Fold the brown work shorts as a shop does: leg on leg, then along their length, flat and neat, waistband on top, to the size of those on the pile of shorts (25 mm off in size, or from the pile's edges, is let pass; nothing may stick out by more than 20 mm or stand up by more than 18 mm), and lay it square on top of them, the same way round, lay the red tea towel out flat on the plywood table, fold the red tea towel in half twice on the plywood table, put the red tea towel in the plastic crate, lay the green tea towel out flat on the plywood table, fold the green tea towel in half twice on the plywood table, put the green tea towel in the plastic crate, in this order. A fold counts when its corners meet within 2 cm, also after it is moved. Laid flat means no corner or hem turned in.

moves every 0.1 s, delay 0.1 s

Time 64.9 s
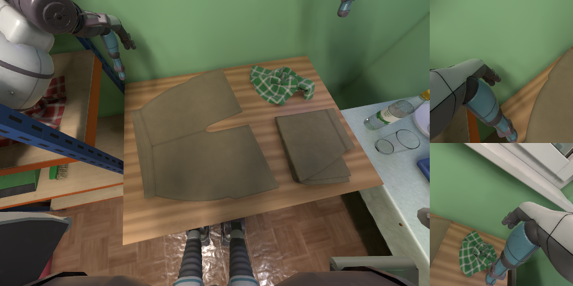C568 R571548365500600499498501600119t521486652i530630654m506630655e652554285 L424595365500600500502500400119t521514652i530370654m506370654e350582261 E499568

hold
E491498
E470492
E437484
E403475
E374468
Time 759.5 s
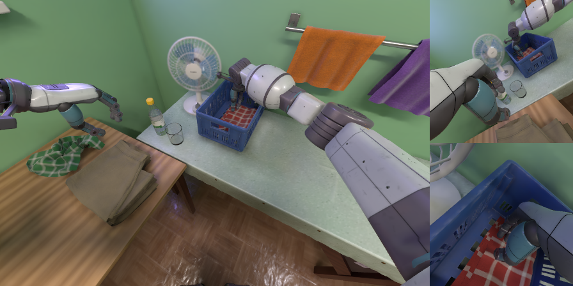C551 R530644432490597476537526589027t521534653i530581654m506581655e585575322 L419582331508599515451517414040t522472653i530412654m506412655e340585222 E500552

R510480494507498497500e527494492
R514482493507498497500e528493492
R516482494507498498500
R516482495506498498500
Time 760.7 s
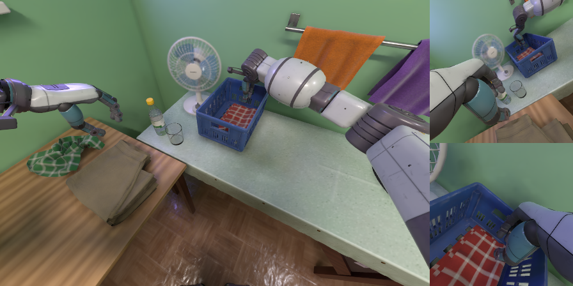C551 R544625430499600497532503595027t521534653i530581654m506581655e608571315 L419582331508599515451517414040t522472653i530412654m506412655e339585222 E500552

R499500500
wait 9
R496504499499500500500
R492509499497500501500
R487515499496500501500
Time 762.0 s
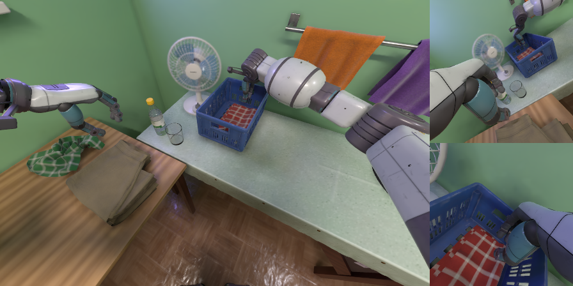C551 R543626430499600496532504595027t521534653i530581654m506581655e607571315 L419582331508599515451517414040t522472653i530412654m506412655e339585222 E500552

R485517499496500501500e486504506
R485520499495500502500e485504506
R486521500495500502500
R489522502494500502500
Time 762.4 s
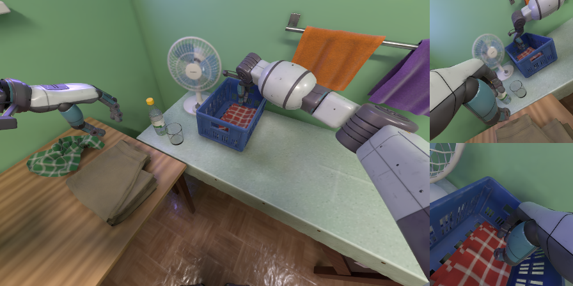C551 R537632429497599490532510594027t521534653i530581654m506581655e602573317 L419582331508599515451517414040t522472653i530412654m506412655e340585222 E500552

R490523502493500502500
R492522503493500503500
R493521503494500503500
R496516503495500502500
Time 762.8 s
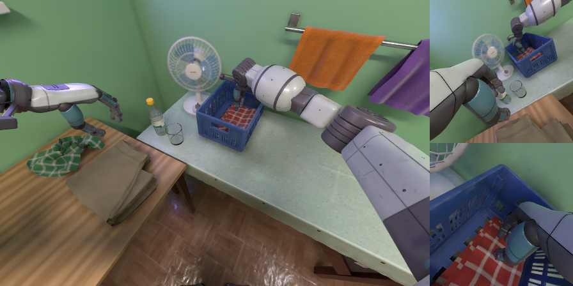C551 R533641429494598481531521593027t521534653i530581654m506581655e594576319 L419582331508599515451517414040t522472653i530412654m506412655e340585222 E500552

R497510502496500501500
R500505501
hold
hold
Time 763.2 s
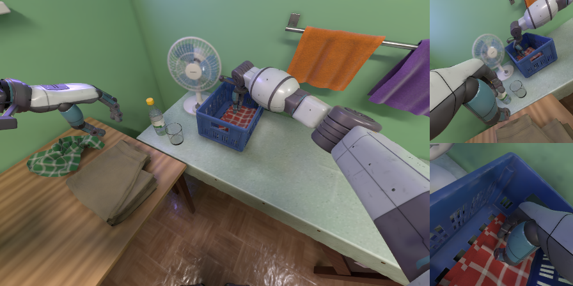C551 R532646430492596475531527591027t521534653i530581654m506581655e589577321 L419582331508599515451517414040t522472653i530412654m506412655e340585222 E500552

R500500500
hold
R499501500
R500502500
R500502500
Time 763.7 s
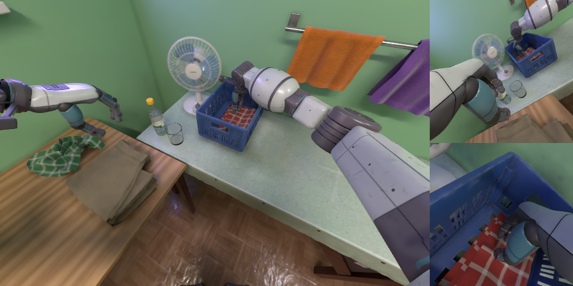C551 R532647430492596475531526591027t521534653i530581654m506581655e589577321 L419582331508599515451517414040t522472653i530412654m506412655e340585222 E500552

R501502500
R500502500
R500502500
R500502500
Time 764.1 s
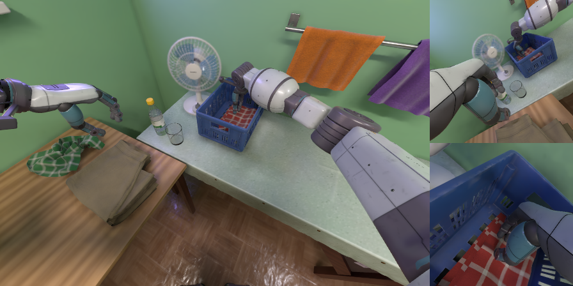C551 R532647430492596475531526591027t521534653i530581654m506581655e589578321 L419582331508599515451517414040t522472653i530412654m506412655e340585222 E500552

R500502500
R500502500
R500502500
hold
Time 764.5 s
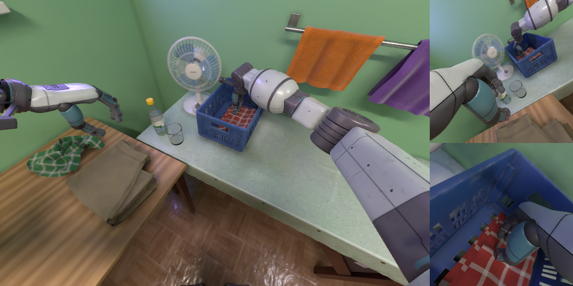C551 R532648430492597475531526591027t521534653i530581654m506581655e588578321 L419582331508599515451517414040t522472653i530412654m506412655e340585222 E500552

R500500500
Ri499500500
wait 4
R500500501i500501501
R500499502
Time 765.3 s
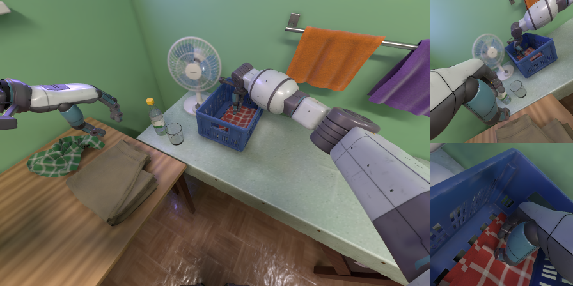C551 R532648430492597475531526591026t521534653i529581654m506581655e588578321 L419582331508599515451517414040t522472653i530412654m506412655e340585222 E500552

R499499503i501501501
R498500504i501501500
R497500505
R497500505
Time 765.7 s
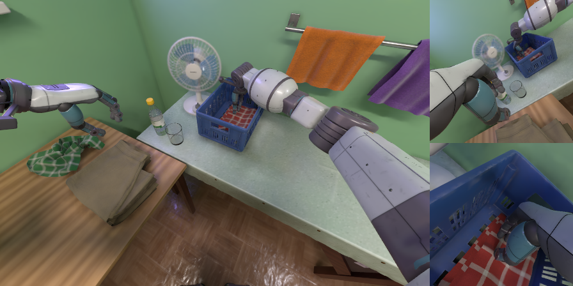C551 R531648431492596475531526591026t521534653i530581655m506581655e587578321 L419582331508599515451517414040t522472653i530412654m506412655e340585222 E500552

R498500505
R498500505
hold
hold
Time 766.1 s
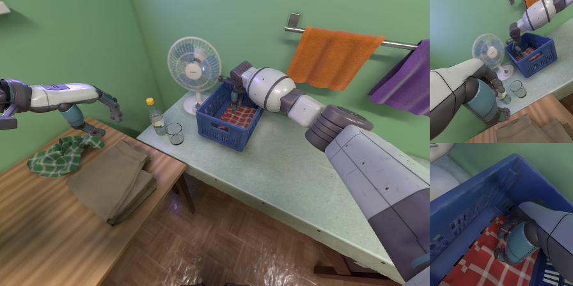C551 R531648433492596475531526591026t521534653i530581655m506581655e584577322 L419582331508599515451517414040t522472653i530412654m506412655e340585222 E500552

hold
R500495500501500500500
R500490499502500500500
R500483498503500499500
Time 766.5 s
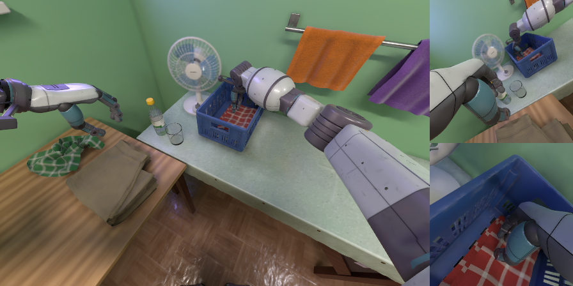C551 R530647433492597475531526591027t521534653i530581655m506581655e584577322 L419582331508599515451517414040t522472653i530412654m506412655e340585222 E500552

R501481497504500498500
R503479497506500498500
R508480496506500498500
R511481495506500498500
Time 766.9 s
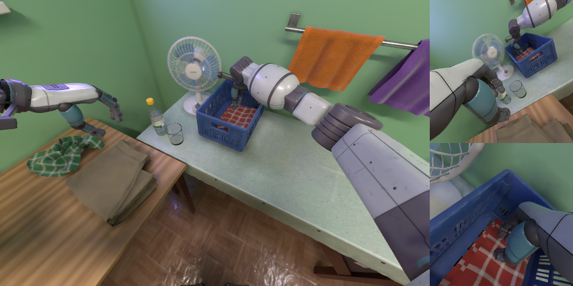C551 R531640433494598481531520593027t521534653i530582655m506581655e590575321 L419582331509599515451517414040t522472653i530412654m506412655e340585222 E500552

R513481495506500498500e524493493
R513483495506500498500
R513482497505500498500
R512484498504500499500
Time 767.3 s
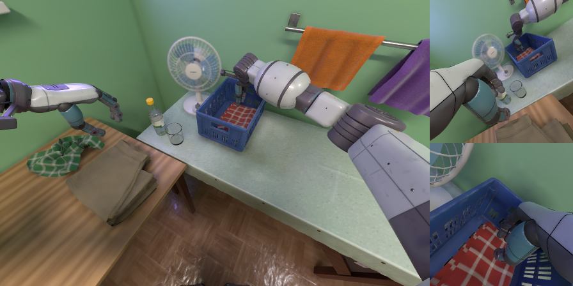C551 R536632431497600491532510594027t521534653i530582655m506581655e599573318 L419582331509598515451517414040t522472653i530412654m506412655e340585222 E500552

R511485500503500499500
R510490501503500499500
R506492501
R503496500
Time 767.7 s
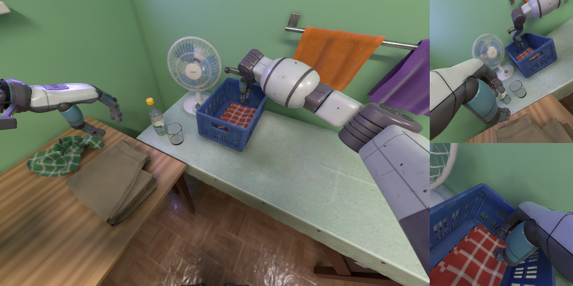C551 R541626431498600496532504595027t521534653i530582655m506581655e604572316 L419582331509599515451517414040t522472653i530412654m506412655e340585222 E500552

hold
hold
hold
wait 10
R500490498501499499500t500497500i500503500m500503500
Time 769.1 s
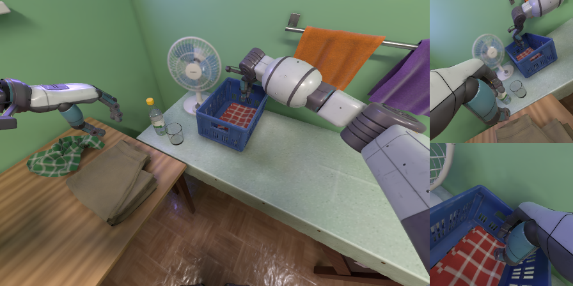C551 R541625431498600496532504595027t521534653i530582655m506581655e605571316 L419582331508599515451517414040t522472653i530412654m506412655e340585222 E500552

R499479496502498499500t500493500i500507500m500507500
R499467493503498499500t500490500i500509500m500510500e512486498
R499463489503497499500t500491500i500508500m500509500e514484497
R500461486503497499500e517484495
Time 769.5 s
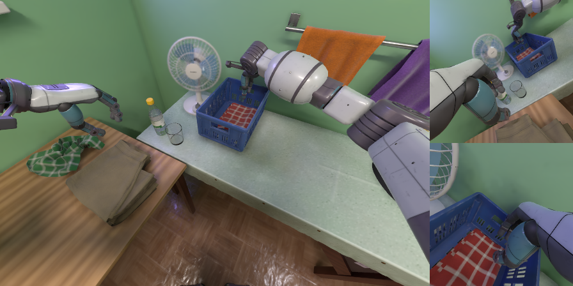C551 R541616429500600500530500595043t521526653i530590655m506590655e608569316 L419582331508599515451517414040t522472653i530412654m506412655e340585222 E500552

R501462484503496499500e518486494
R502466481503495499500e520488492
R503468479503493499500e522489489
R505469475503491500500e526490485
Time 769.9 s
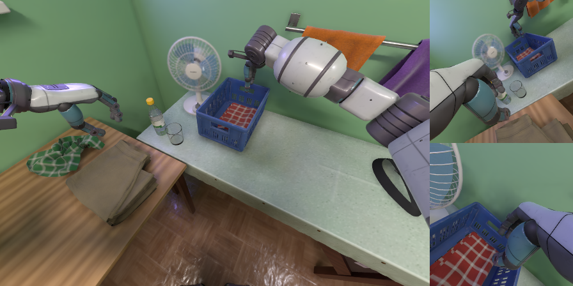C551 R542601422501600505524495597050t521523653i530593655m506593655e615563313 L419581331509599515451517414040t522472653i530412654m506412655e340585222 E500552

R507470471503490500500e530490481
R510473466503489500500
R511476464503489499500
R513481463503489499500
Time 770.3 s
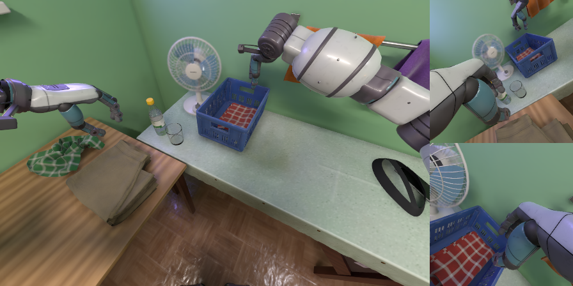C551 R545589410501599511509489599050t521523653i530593655m506594655e627559306 L419582331509598515451517414040t522472653i530412654m506412655e340585222 E500552

R513485463503489500500
R513491463502490501500e533494468
R513495463501491501500e531493468
R514496463500492500500
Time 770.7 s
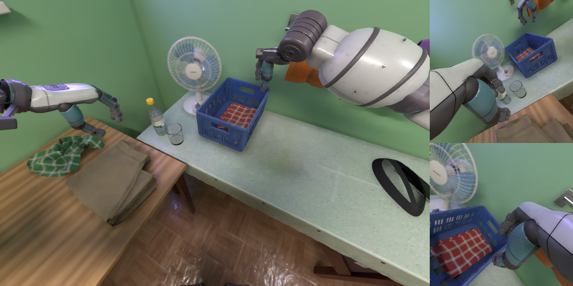C551 R550584395500599515495485599050t521523653i530593655m506594655e640557294 L419582331509598515451517414040t522472653i530412654m506412655e340585222 E500552

R515497463500492500500
R515497462500491501500
R516498462500491501500
R516499463500492501500
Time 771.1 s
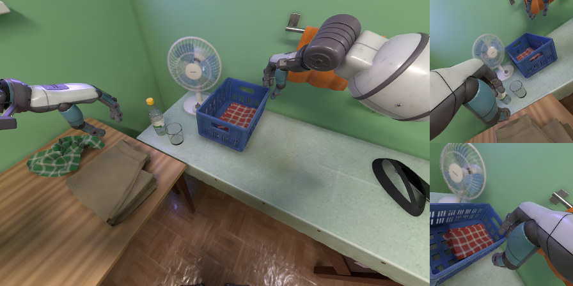C551 R556582380498599517483483597050t521523653i530593655m506594655e652555280 L419582331509598515451517414040t522472653i530412654m506412655e340585222 E500552

R515500467500494500500e522489464
R512500474500495500500
R509500482500496500500
R505501490
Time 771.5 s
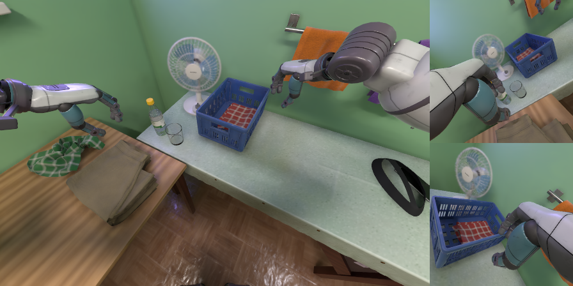C551 R561582368496598518475482595050t521523653i530593655m506594655e661551266 L419582332509598515451517414040t522472653i530412654m506412655e340586222 E500552

hold
hold
hold
hold
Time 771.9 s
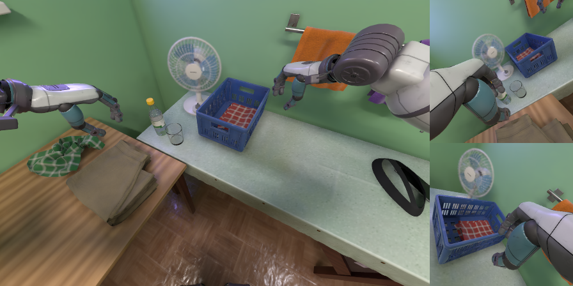C551 R562582366496598517474482595050t521523653i530593655m506594655e663551263 L419582331508599515451517414040t522472653i530412654m506412655e340585222 E500552

B500500505
B500499513
B500499523
B500498532
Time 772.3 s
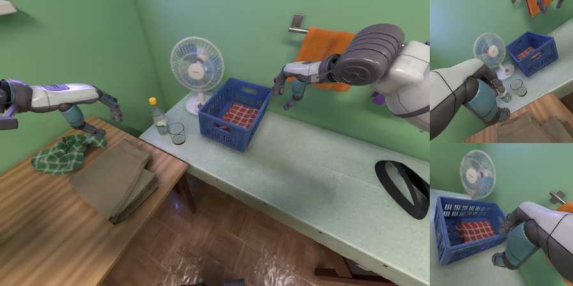C551 R562582366496598517474482595050t521523653i530593655m506594655e663551262 L419582332508599515451517414040t522472653i530412654m506412655e340585224 E500552

B500498542
B500497550
B500497558
B501497565
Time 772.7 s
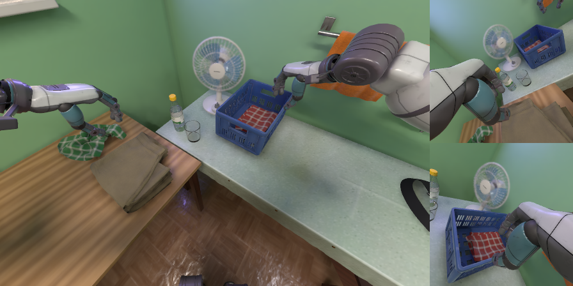C551 R562582366496598517474482595050t521523653i530593655m506594655e664551260 L419582332508599515451517414040t522472653i530412654m506412655e340585225 E500552

B501497572
B501496577
B500496581
B500496584
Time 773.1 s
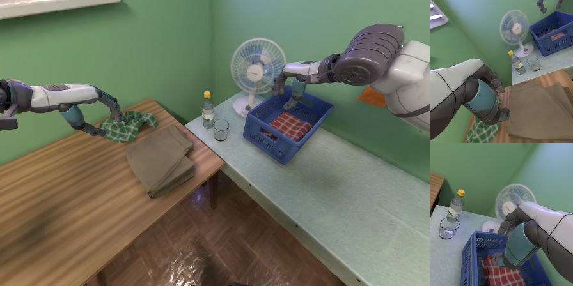C551 R562582366496598517474482595050t521523653i530593655m506594655e664551258 L419582331509598515451517414040t522472653i530412654m506412655e340586227 E500552

B500496586
B501495588
B501495588
B501496586
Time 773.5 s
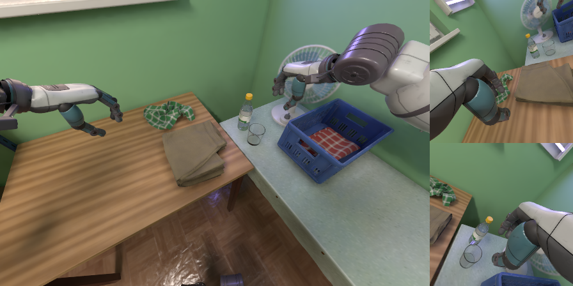C551 R562582366496598517474482595050t521523653i530593655m506594655e664551258 L419582332509598515451517414040t522472653i530412654m506412655e341586227 E500552

B500496583
B500496580
B500496576
B501497570
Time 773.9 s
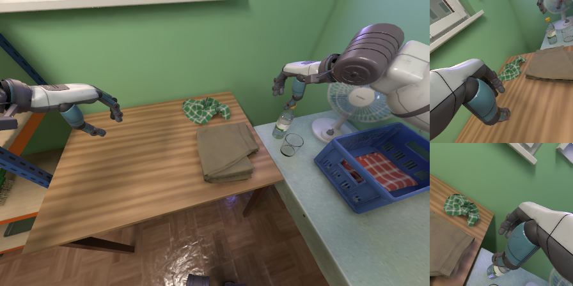C551 R562582366496598517474483595050t521523653i530593655m506594655e664551259 L419582332509598515451517414040t522472653i530412654m506412655e341586227 E500552

B501497563
B500497556
B500497548
B500498540
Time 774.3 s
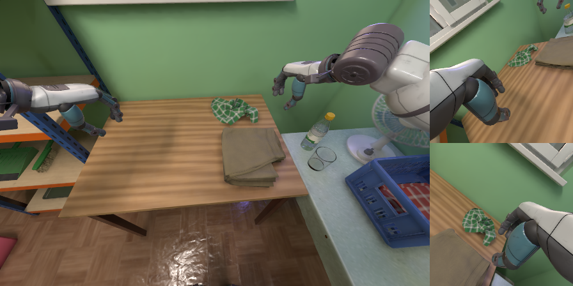C551 R562582366496598517474483595050t521523653i530593655m506594655e664550260 L419582331509598515451517414040t522472653i530412654m506412655e340586225 E500552

B500499530
B500499521
B500499511
hold
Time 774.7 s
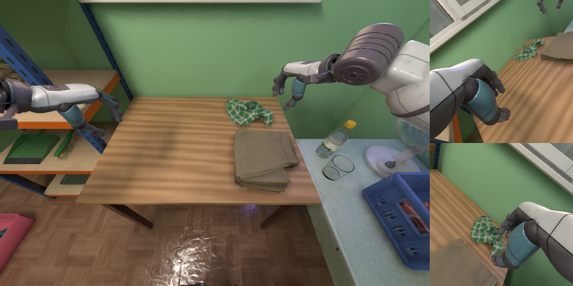C551 R562582366496598517474482595050t521523653i530593655m506594655e663551263 L419582332509598515451517414040t522472653i530412654m506412655e340586223 E500552

hold
hold
hold
R500500500 L501500501t500501500i500499500m500499500
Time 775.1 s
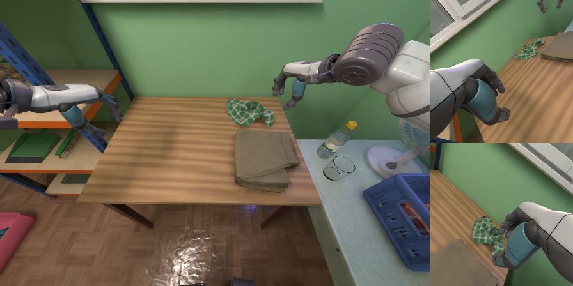C551 R562582366496598517474482595050t521523653i530593655m506594655e662551263 L419582332508599515451517414040t522472653i530412654m506412655e340585222 E500552

R503499497 L508501506500499500500t500504500i500496500m500496500
R507497495 L517502512499497500500
R510496493500499500500 L524503517499496501500e492474526
R510496493 L525503519499496500500e495477530
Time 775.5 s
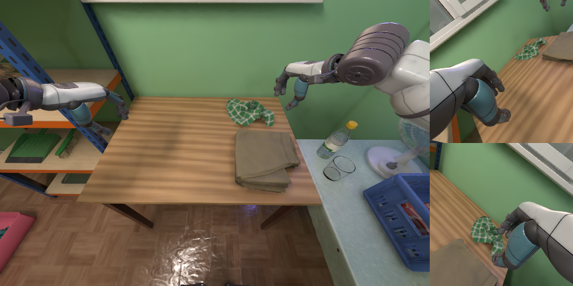C551 R564581365496598517474482595050t521523653i530593655m506594655e663550262 L424582335508599514453516413047t521475653i530408654m506408655e339583226 E500552

R510496492 L525504519500496500500
R511495491 L529506522499496500500
R512494490500499500500 L535506525499495500500
R513494489 L540506528499494500500
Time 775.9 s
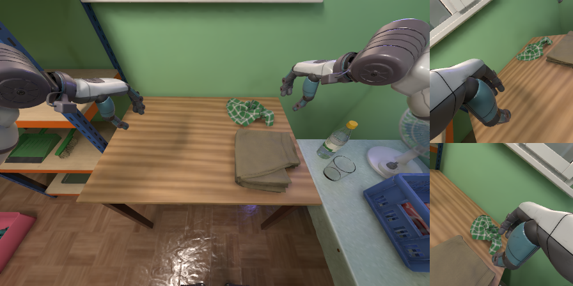C551 R568579361496598517473482595050t521523653i530593655m506594655e666548256 L435584343506599513458514410048t521476653i530408654m506408655e341581241 E500552

R514495490499498501500 L541507528500494500500
R514494490 L541507528500494501500
R513494490 L540508527499494501500
R512494490500499500500 L540509527499494501500
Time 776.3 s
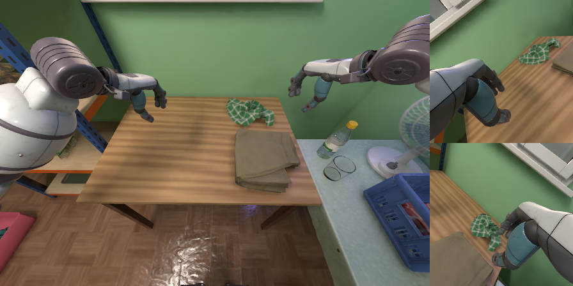C551 R573577357495598517471483594050t521523653i530593655m506594655e669545249 L451587354505599512466513407048t522476653i530408654m506408655e355592264 E500552

R511495490 L540510527499494501500
R511495491500499500500 L540510526499494501500
R510495492 L540509526500494500500
R510496493500499500500 L540510527500494500500
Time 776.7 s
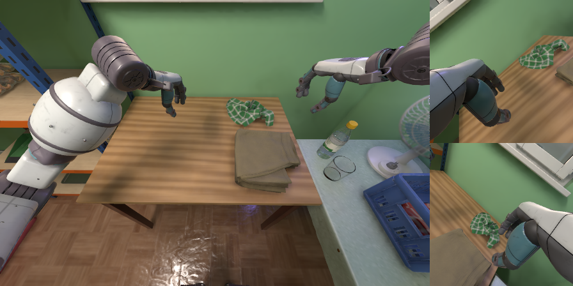C551 R578575353495598517470483594050t521523653i530593655m506594655e671542241 L467591365503600510474510404048t522476653i530408654m506408655e373598282 E500552

R509496493 L541511527499494500500
R509496494500499500500 L541511528499494500500
R508495494 L542511528499494500500
R508495494500499501500 L542512528500495500500
